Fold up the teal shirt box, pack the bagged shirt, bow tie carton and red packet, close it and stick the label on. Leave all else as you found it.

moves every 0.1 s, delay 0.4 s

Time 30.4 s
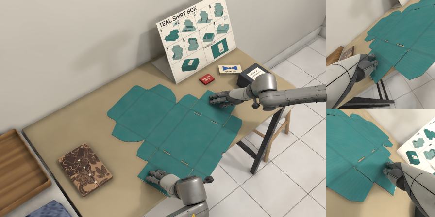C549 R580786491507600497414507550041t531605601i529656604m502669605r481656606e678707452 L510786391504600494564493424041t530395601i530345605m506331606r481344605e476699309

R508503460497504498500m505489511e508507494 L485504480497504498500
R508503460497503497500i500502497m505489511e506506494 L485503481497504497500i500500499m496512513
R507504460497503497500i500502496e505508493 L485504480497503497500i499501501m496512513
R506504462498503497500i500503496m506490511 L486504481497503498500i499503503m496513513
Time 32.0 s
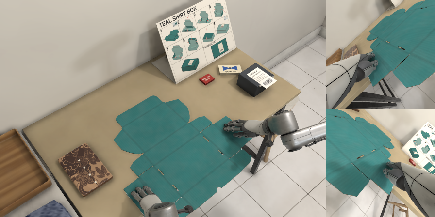C549 R588785450505600496424506565040t531605601i529656604m505667609r481657605e693721439 L494785372503600494549493413039t530395601i529345604m505334609r481344605e471688284

R495497519500490501500m497506494 L523492503500502500500m503492493
R492502528500486502500m497507493 L534497504500503500500m503490491
R490504534500483503500m498507492e492480514 L544500505500503500500m502491491
R489504536501482504500m499505494e489479515 L551501506501504500500e504521527
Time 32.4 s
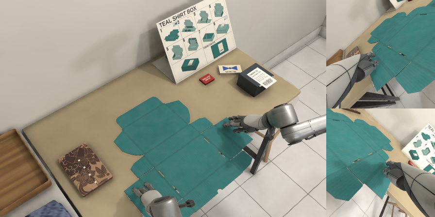C549 R587780452507600494422509562034t531605601i529655604m508655621r481657605e693717442 L496778373505600492549491413033t530395601i529345604m502347623r481344605e470682285

R489504537501481505500 L553502506502504501500e507525531
R489504537501481505500 L553501505502504501500e509526532
R490503537502482505500 L554501505501505500500e512528534
R490504537502482504500 L554501506501505500500e515529536
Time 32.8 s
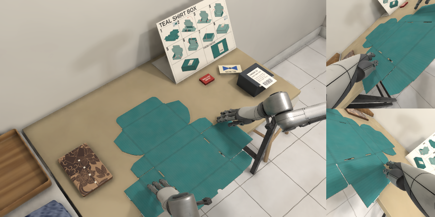C549 R583781464505600496410507544038t531605601i529655604m505663613r481657605e691710447 L511777375504600492546491411038t530395601i529345604m505336612r481344605e471686290

R490504538501482504500 L553502506501504501500e518530538
R489503539502482504500 L551502505502504501500e521528537
R488503537502481504500 L544504504501504500500e520524531
R488502531501482504500 L533505503501503500500e516519522
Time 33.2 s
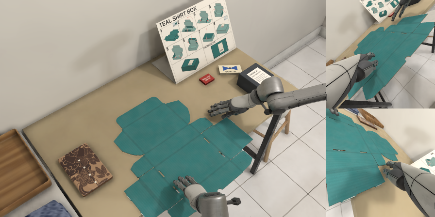C549 R578783480500600498402500517039t531605601i529655604m505665610r481657605e683700453 L533777378502600495540494408039t530395601i529345604m505334610r481344605e474697304

R492501517500489503500 L519507501
L508509499
R501499499501499499500 L502513498
L500516499
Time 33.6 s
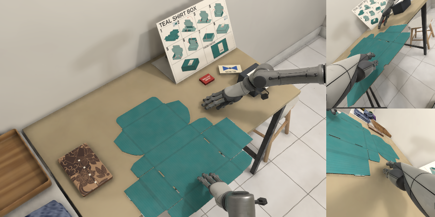C549 R574785495495600499400495494039t531605601i529655604m505665610r481657605e668696458 L551778381501600496535496406039t530395601i529345604m505334610r481344605e482709319

L499516500
L498514501e501503498
L498513501e501501500
L498512501m499501501
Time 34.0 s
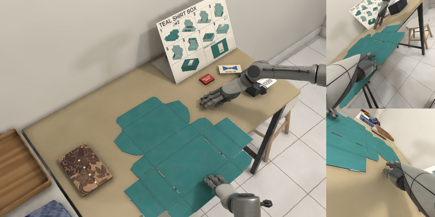C549 R572786500493600499402492484039t531605601i529655604m505665610r481657605e661700457 L557782381501600496534496406039t530395601i529345604m505334610r481344605e486715322

R500499498 L499508500
Lm499501501
Lm499502502
Lm499503503
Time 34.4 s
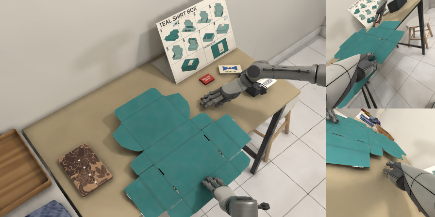C549 R572786500493600499402493484039t531605601i529655604m505665610r481657605e661700457 L556789382501600497534497406040t530395601i529345604m505333609r481344605e487717321

hold
hold
Lm499503504
R497499498500499501500
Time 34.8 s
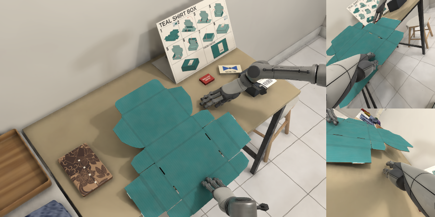C549 R572786500493600499402493484039t531605601i529655604m505665610r481657605e661700457 L556790382501600497534497406040t530395601i529345604m505333608r481344605e488718320

R486503497502494504500
R474507496503488507500
R466507493504485507500 Lm500504504
R464504491504485506500
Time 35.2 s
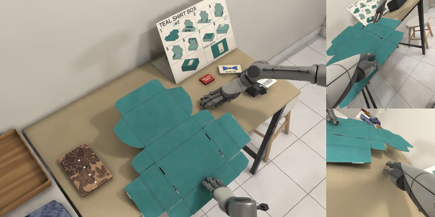C549 R572786500493600499402493484039t531605601i529655604m505665610r481657605e661700457 L556790382501600497534497406040t530395601i529345604m505333609r481344605e488718320

R463501489504485505500
R463499488504486503500
R463497488505487502500 Lm499502502
R466497488504488502500
